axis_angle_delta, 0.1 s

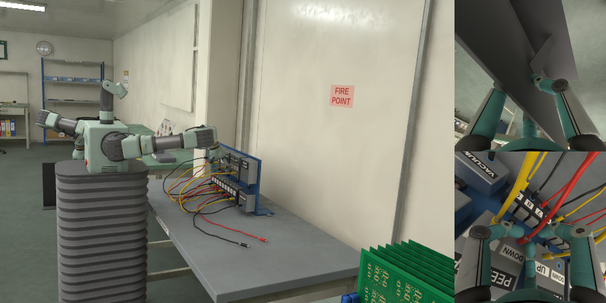R 621 -60 183, 45 -1 -90, -16 98 -9, 24, tips 0 -20 132, 18 10 133, -18 10 132. L -64 677 51, -2 25 -97, 3 -97 -25, 0, tips 0 7 147, 5 -6 146, -4 -6 145. Base. Camera -199 -1840 650, 41 89 -18, 91 -41 6

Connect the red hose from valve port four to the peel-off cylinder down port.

right position: -1.5 0.0 2.3; rotation: 0.30 0.95 0.03 0.8; gripper: 3.3; thumb: 0.0 -0.5 0.0; index: 0.5 0.3 0.0; middle: -0.4 0.2 0.0
left position: 0.0 -0.1 0.4; rotation: 0.99 0.03 -0.16 0.2; gripper: 5.8; thumb: 0.0 -3.8 -3.2; index: -4.0 2.6 -4.9; middle: 3.8 2.6 -4.6
base: 0.0 0.0 0.0
